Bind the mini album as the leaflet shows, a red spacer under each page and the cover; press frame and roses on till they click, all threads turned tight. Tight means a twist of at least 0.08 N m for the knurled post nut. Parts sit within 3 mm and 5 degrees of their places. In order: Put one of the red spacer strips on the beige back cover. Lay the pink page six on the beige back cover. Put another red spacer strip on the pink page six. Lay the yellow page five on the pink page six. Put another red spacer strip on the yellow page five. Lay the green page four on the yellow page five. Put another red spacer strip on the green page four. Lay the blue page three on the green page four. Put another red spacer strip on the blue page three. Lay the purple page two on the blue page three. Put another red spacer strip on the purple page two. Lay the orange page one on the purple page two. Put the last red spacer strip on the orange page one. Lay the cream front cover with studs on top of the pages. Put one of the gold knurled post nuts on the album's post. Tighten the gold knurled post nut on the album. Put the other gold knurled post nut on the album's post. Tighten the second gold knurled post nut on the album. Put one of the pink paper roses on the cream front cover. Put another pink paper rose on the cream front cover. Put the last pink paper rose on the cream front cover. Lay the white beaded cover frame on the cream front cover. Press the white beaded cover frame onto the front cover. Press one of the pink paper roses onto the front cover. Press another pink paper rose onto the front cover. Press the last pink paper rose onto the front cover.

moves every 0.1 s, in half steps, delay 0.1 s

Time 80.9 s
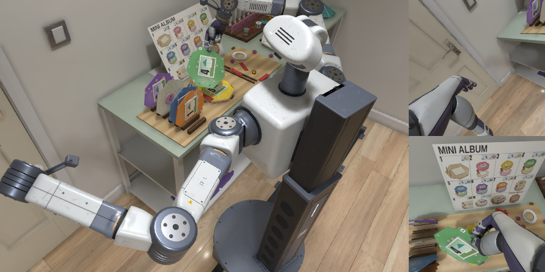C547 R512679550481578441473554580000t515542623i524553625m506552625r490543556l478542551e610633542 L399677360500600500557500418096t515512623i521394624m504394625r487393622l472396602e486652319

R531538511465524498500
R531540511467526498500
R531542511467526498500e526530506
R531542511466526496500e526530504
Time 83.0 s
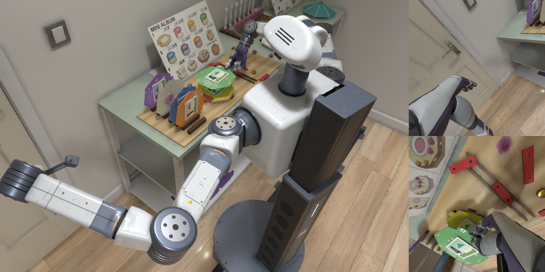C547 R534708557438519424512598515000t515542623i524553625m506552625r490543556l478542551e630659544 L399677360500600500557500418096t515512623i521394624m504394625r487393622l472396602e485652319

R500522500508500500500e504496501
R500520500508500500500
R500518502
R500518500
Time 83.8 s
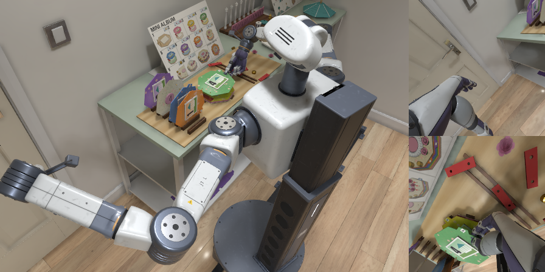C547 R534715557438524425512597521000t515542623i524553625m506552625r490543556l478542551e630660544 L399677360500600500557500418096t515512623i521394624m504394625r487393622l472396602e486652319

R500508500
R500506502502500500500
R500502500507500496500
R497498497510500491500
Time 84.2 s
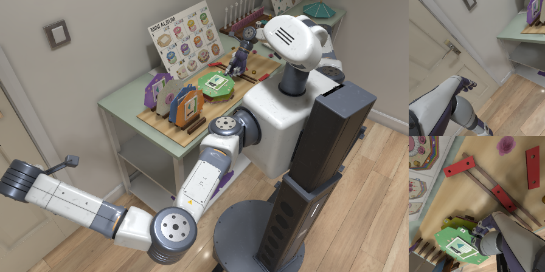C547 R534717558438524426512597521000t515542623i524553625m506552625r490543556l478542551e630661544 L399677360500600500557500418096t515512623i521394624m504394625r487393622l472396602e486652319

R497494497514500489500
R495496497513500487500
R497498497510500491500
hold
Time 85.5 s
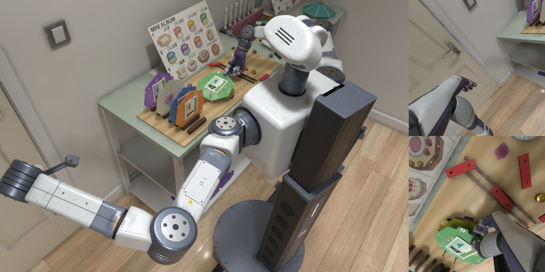C547 R533716557440536429520593531006t516537623i523558625m507557625r490543557l478542551e629657545 L399677360500600500557500418096t515512623i521394624m504394625r487393622l472396602e486652319

Rt500498501m500501500r500499506l500499503
Rl501499505
Rr500499505
R500500500501500498500r500500502l501500504
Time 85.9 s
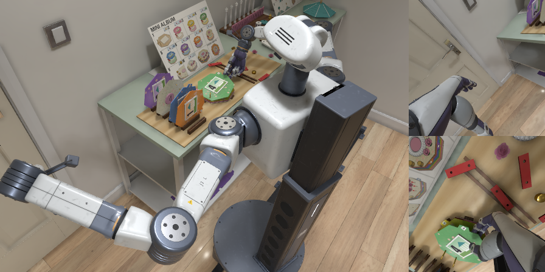C547 R533716557440536429520593531017t515531624i524563625m507563625r490541563l478539556e629657545 L399677360500600500557500418096t515512623i521394624m504394625r487393622l472396602e486652319

R500500500505500495500r500500502l500500502
R498500499510500489500r500500501
R497504497517502484500
R497506497524502478500
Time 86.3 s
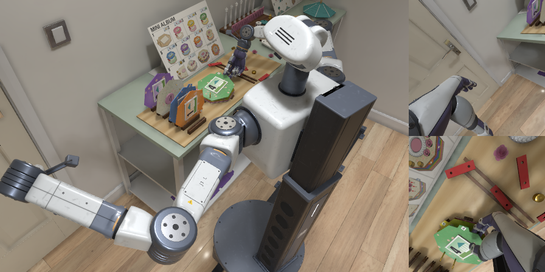C547 R533717557442541430523591534017t515531624i524563625m507563625r490540566l479539560e628656545 L399677360500600500557500418096t515512623i521394624m504394625r487393622l472396602e486652319

R495506495527502473500e470460503
R495506497529502473500
R498506500527502473500
R506506507522500479500
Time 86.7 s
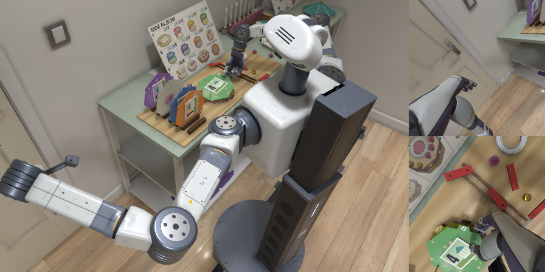C547 R533719556450563441539578549017t515531624i524563625m507563625r490540566l479539560e623648545 L399677360500600500558500418096t515512623i521394624m504394625r487393622l472396602e486652319

R512502516515500484500
R517494521513500487500
R520482522515500486500
R519470520519500483500
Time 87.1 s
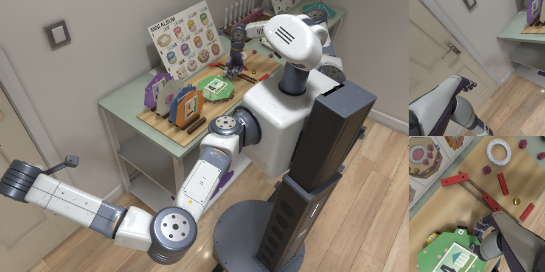C547 R535719559457573447547568556017t515531624i524562625m507563625r490540566l479539560e621645545 L399677360500600500557500418096t515512623i521394624m504394625r487393622l472396602e486652319

R517462519523500482500e490460492
R512462516521500483500e488458491
R509470510516500488500
R503484505508500492500
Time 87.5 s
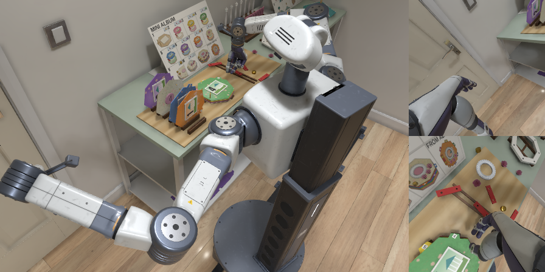C547 R538713563465584458553554565017t515531624i524562625m507563625r490540566l479539560e619639544 L399677360500600500557500418096t515512623i521394624m504394625r487393622l472396602e486652319

R502494501
hold
hold
hold
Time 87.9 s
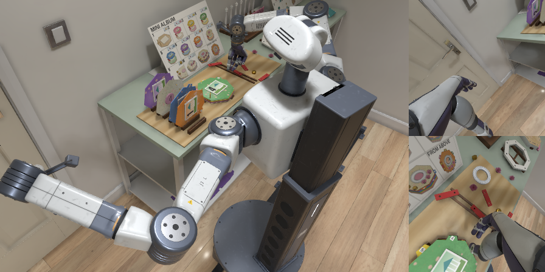C547 R539711564468587461555550567017t515531624i524562625m507563625r490540566l479539560e618636543 L399677360500600500557500418096t515512623i521394624m504394625r487393622l472396602e485652319

R500502502502494501500t500494500i500507500m500507500
R501502506507488503500t500482500i500519500m500519500
R505502511515476503500t500475500i500525500m500525500
R508500515521464503500
R512502518528454504500
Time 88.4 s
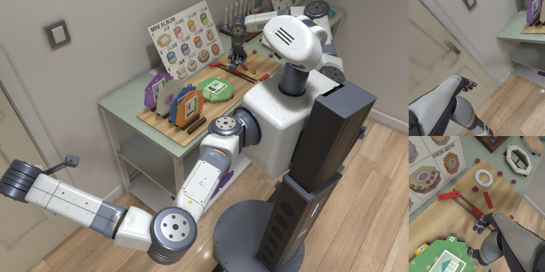C547 R540712565470588463549547573051t515515625i524580625m507580625r490540566l479539560e620637543 L399677360500600500557500418096t515512623i521394624m504394625r487393622l472396602e485652319

R513502520530450505500
R513502522530446505500e539500493
R513502522530446503500
R513502522529444501500
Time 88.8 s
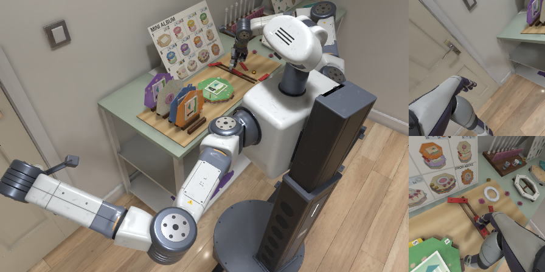C547 R543712570480594473516530594070t515504624i524589625m507589625r490540566l479539560e628637542 L399677360500600500557500418096t515512623i521394624m504394625r487393622l472396602e485653319

R513502522527444500500
R511502522524444498500
R511504522524444496500
R513504522523444495500e536528496
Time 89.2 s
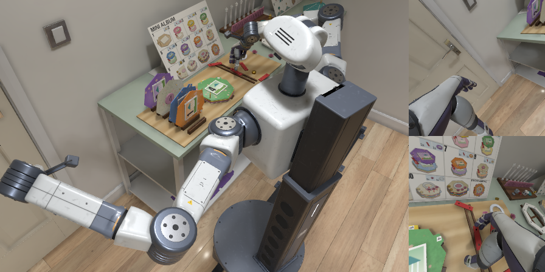C547 R545712574487598483484515597070t515504624i524589625m507589625r490540566l479539560e634639541 L399677360500600500557500418096t515512623i521394624m504394625r487393622l472396602e485653319

R513504522521444493500e534524494
R513502520519448494500e527514494
R510502518517452492500
R507500513513464495500
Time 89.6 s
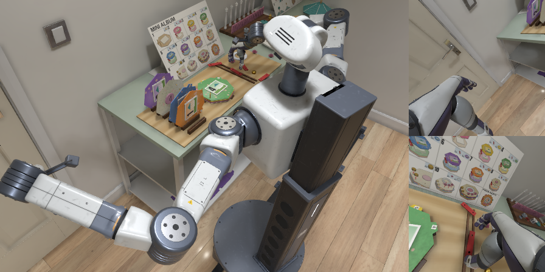C547 R548713579496600494449503586070t515504624i524589625m507589625r490540566l479539560e640643540 L399677360500600500557500418096t515512623i521394624m504394625r487393622l472396602e485653319

R506502509507476496500
hold
hold
R500500500500500500500
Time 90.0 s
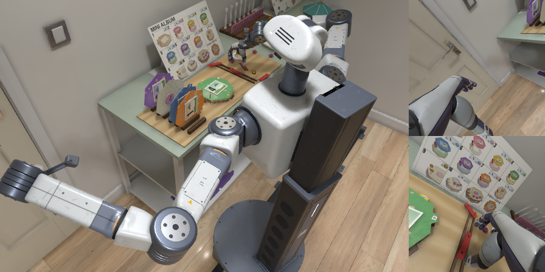C547 R549713581499600500434500575070t515504624i524589625m507589625r490540566l479539560e643643539 L399677360500600500557500418096t515512623i521394624m504394625r487393622l472396602e486652319

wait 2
R500508500
R500518500
R500534500
R500542502
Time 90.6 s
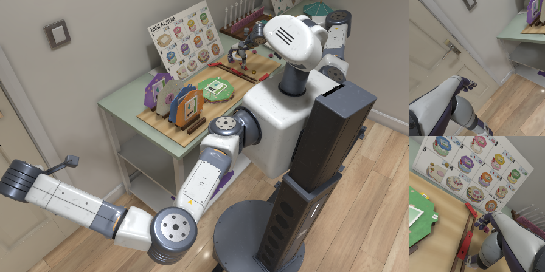C547 R549716581499600500434500575070t515504624i524589625m507589625r490540566l479539560e642644539 L399677360500600500557500418096t515512623i521394624m504394625r487393622l472396602e486652319

R500546500501500498500
R500538500t500506500i500494500m500495500
R500528500
R500516500t500506500i500494500m500495500
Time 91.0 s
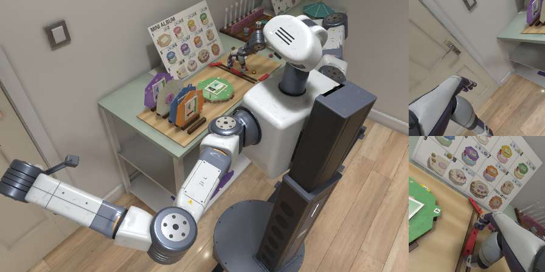C547 R549724581500600500434500575064t515507624i524585625m507586625r490540566l479539560e641647540 L399677360500600500557500418096t515512623i521394624m504394625r487393622l472396602e486652319

Rt500505500i500494500m500495500
Rt500505500i500494500m500495500
Rt500499500m499500500
Rt501505500i499498500m500498500r500500499
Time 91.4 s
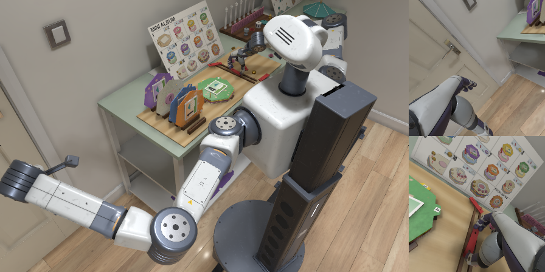C547 R549725581500600501434500575058t515509624i524581625m507583625r490540566l479539560e640648541 L399677360500600500557500418096t515512623i521394624m504394625r487393622l472396602e486652319

Rt501511500i499496500m500496500r500500497l500500498
Rt501516499i499493500m500493499l501500497
Rr500500497
Rr500500497l501501497
Ri499493499r500500497
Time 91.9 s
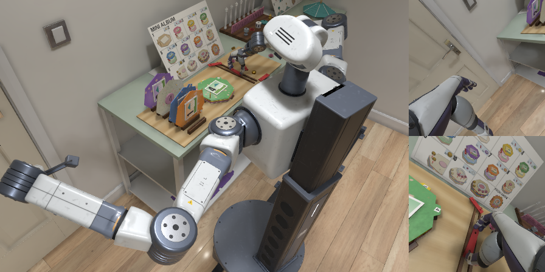C547 R549725581500600501434500575057t514510625i524581626m506584625r490540563l479539557e640648541 L399677360500600500557500418096t515512623i521394624m504394625r487393622l472396602e486652319

Rr500500497l500500498
Rr500500497l500500498
R502498500
R500488500r500501498l500501498e501488498
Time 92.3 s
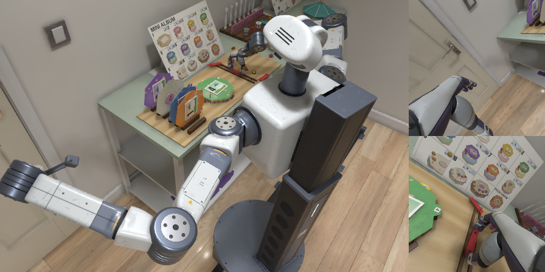C547 R549725581500600501434500575058t514510625i524581625m506584625r490540559l479540554e640648541 L399677360500600500557500418096t515512623i521394624m504394625r487393622l472396602e486652319

R494472491498498500500e498484499
R482456477e497476497
R467448454500496500500r499501499l500501499
R449450432500494500500
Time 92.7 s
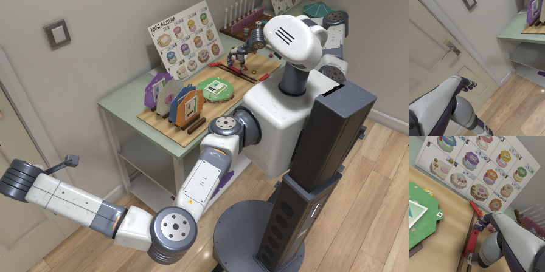C547 R546718577500600500433500574057t514510625i524581625m506584625r490541557l479541552e640644540 L399677360500600500557500418096t515512623i521394624m504394625r487393622l472396602e485653319

R435456415500492500500
R429466406500492500500r500501499e449472510
R426474402500492500500e437472511
R426484402500492500500e429474511
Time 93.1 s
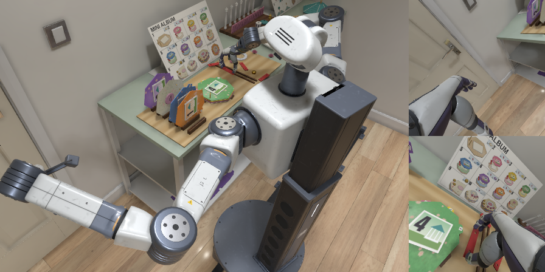C547 R533710560500600500429500571057t514510625i524581625m506584625r490542556l478541551e631639542 L399677360500600500557500418096t515512623i521394624m504394625r487393622l472396602e485652319

R425492400500492500500e422482510
R423494401500490500500e411484506
R426496402498492500500e410486502
R429494406498492500500e411486498
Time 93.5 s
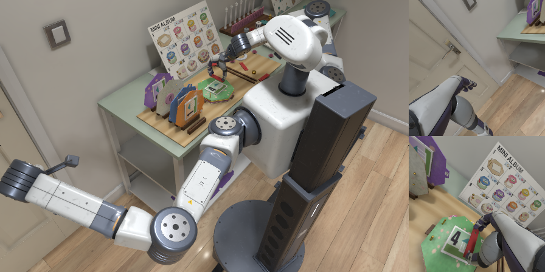C547 R520709543500600501426500567057t514510625i524581625m506584625r490542556l478541551e619636543 L399677360500600500557500418096t515512623i521394624m504394625r487393622l472396602e486652319

R440496419498494500500e423488495
R455496441500494500500
R476498467
R491498486
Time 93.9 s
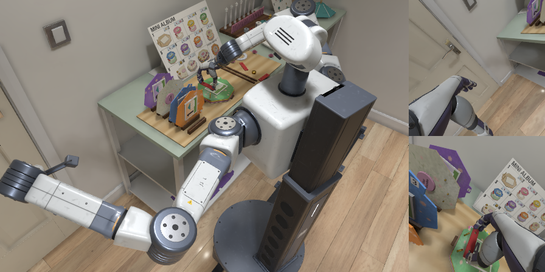C547 R509708528500600500423500564057t514510625i524581625m506584625r490542556l478541551e602634542 L399677360500600500557500418096t515512623i521394624m504394625r487393622l472396602e485652319

hold
hold
hold
R499506502
R499512502
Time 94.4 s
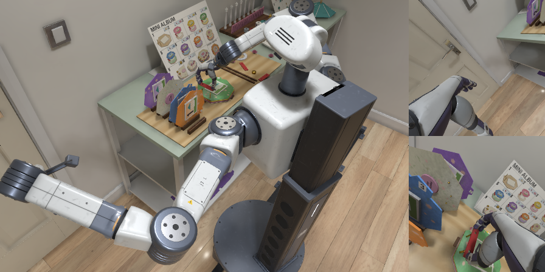C547 R509708527500600500423500564057t514510625i524581625m506584625r490542556l478541551e602634542 L399677360500600500557500418096t515512623i521394624m504394625r487393622l472396602e485652319

R496520501500502500500
R498526500498502500500
R498534500498502500500
R499540502
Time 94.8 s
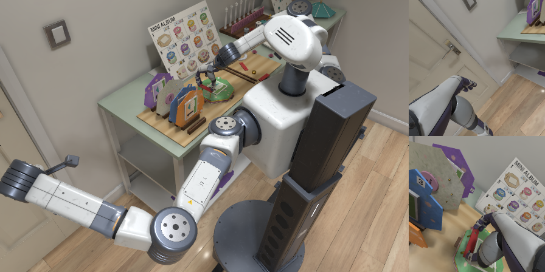C547 R508711527500600500423500564057t514510625i524581625m506584625r490542556l478541551e601636542 L399677360500600500557500418096t515512623i521394624m504394625r487393622l472396602e486652319

R498540500500502500500
R498536500m500493499r500501500
R500528500t501511499i499497500m500496499r500500501l500500501e492510502
R500518500t501502500i500503500m500501500r500499504l501498503
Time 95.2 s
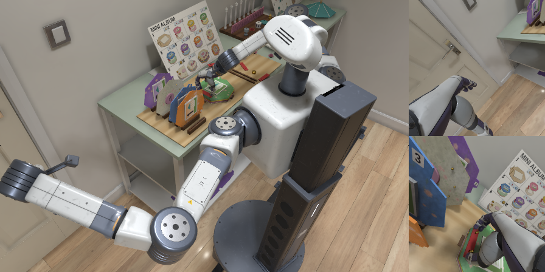C547 R508719527500600499424500565057t514510625i524581625m506584625r490542556l478541551e599641543 L399677360500600500557500418096t515512623i521394624m504394625r487393622l472396602e486652319

R500510500t501495500i500508500m500505500r500499506l501498507
Rt501494500i500508500m500505500r500499505
Rt501494500r500500502
Rt500498500r500500502l500500502
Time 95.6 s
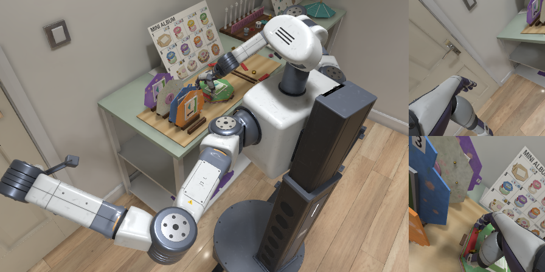C547 R508721527500600499424500565066t515507625i524588626m506588625r490541562l479539557e598642543 L399677360500600500557500418096t515512623i521394624m504394625r487393622l472396602e486652319

Rr500500502
hold
Rr500500502
R500494500r500499501
R500484500r500499501
R500466500t500511500i500489500m500488500
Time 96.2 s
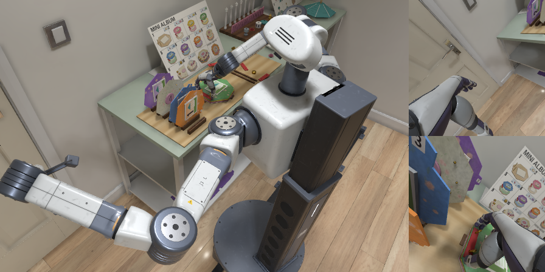C547 R508721527500600499424500565070t515504625i524589626m506589625r490541565l479539559e598641543 L399677360500600500557500418096t515512623i521394624m504394625r487393622l472396602e486652319

R500444498
R497424495502500501500t500511500i500489500m500488500
R496410491t500496500i500488500m500488500e511446485
R495406487502498501500i500488500m500488500e512442483
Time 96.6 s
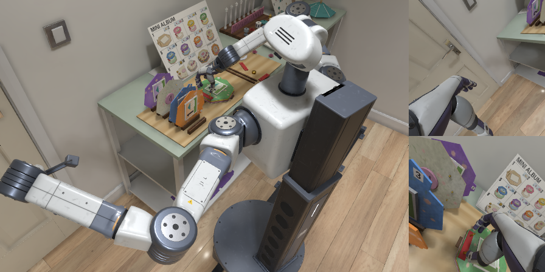C547 R508711527499600500424500565048t515515625i524578626m506577625r490540566l479539559e600637543 L399677360500600500557500418096t515512623i521394624m504394625r487393622l472396602e486652319

R492406483503498503500i500487500m500488500e508446482
R486410475t500506499i500500499m500501499e500452482
R482418465503500503500t501514499i500500499m500501499r500500498l500500498e487454478
R475428453t500509500i500496500m500496500r500500501l501500500
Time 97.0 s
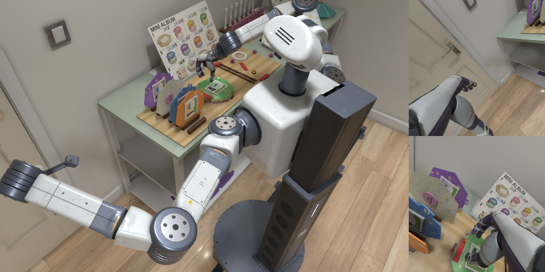C547 R506691523497600502424497565039t515513624i524566625m506566625r490540566l479539559e601624538 L399677360500600500557500418096t515512623i521394624m504394625r487393622l472396602e486652319

R470434441503500503500t500513500i500497500m500496500r500500501l500500501
R464442432503500503500t500512500i500496500m500496500
R459452429505500503500t500506500i500499500m500499500
R453466429t500503499i500495499m500496499r500500499l500500499e436468462
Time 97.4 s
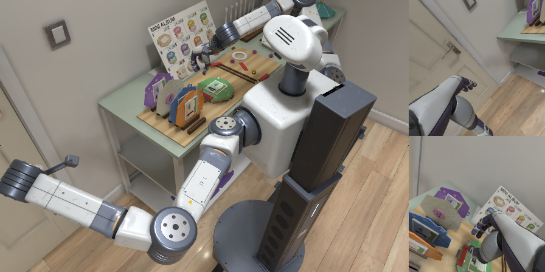C547 R501680513495600503424494565021t515527624i524563625m506563625r490540566l479539560e595618534 L399677360500600500557500418096t515512623i521394624m504394625r487393622l472396602e486652319

R446482428503500503500t500503500i500499500m500499500r499500500l501500500e428474457
R444494429t500503500i500499500r500500499e426482458
R448500434503500503500t500508498i499498499m500498499r500500498l500500498
R457502448t500501500i499500500m500499500r501500500l500499500
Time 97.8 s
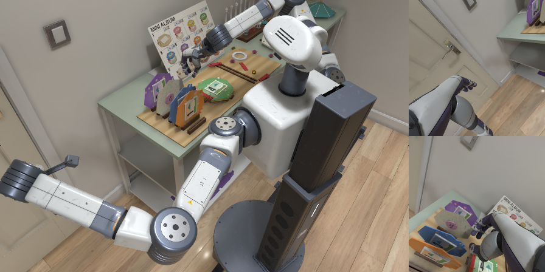C547 R489675498493600506424491564014t515532624i524560625m506561625r490540566l479539559e578612524 L399677360500600500558500418096t515512623i521394624m504394625r487393622l472396602e485652319

R471504466t500504499i500498500m500498500r500500499l500500499
R483502481500498502500t500498501i501502501m500501501r500500501l500500501
Rt500505499i500498499m500498499r500500499l500501499
Rt500498501i500502500m500502500r500500501l500500501
